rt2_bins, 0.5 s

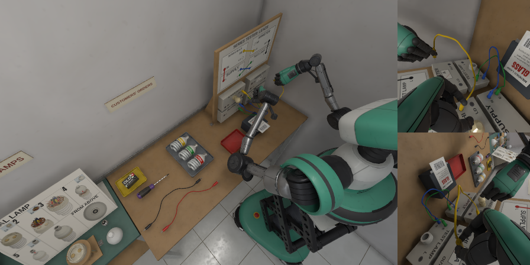R 608 -135 258, 66 0 -75, -25 94 -22, 2, tips 15 33 124, 16 55 125, 7 45 62, -10 43 56, -22 42 51. L 564 63 235, 61 37 -70, -36 92 18, 12, tips 14 -27 124, 16 -64 125, 6 -44 74, -10 -40 66, -22 -39 60. Base. Camera -30 591 1053, 52 -18 -84, -38 -92 -4

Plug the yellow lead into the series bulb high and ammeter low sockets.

0 138 186 68 128 115 143 254 128 128 128 128 128 128 128 128 128 128 128 128 128 128 128 84 176 129 111 121 153 219 128 128 128 128 128 128 128 128 128 128 128 128 128 128 128 128 128 128
